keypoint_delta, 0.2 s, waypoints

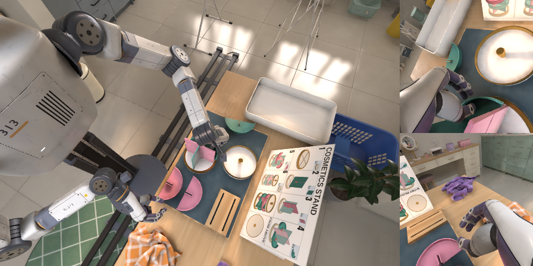R -154 759 57, 69 71 17, 23 0 -97, 17, tips 15 31 124, 24 63 125, 6 63 125, -10 40 66, -21 39 59. L 59 827 322, -22 98 -2, -81 -20 -55, 14, tips 15 -32 125, 24 -61 126, 7 -61 126, -10 -41 64, -22 -39 59. Camera 922, -1 91 42, 100 1 0

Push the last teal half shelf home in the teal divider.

Rt500499500i500500500r500500500l500500500 L515487506495498504506500503t500500500i500500500m500500500r500500501l501500500
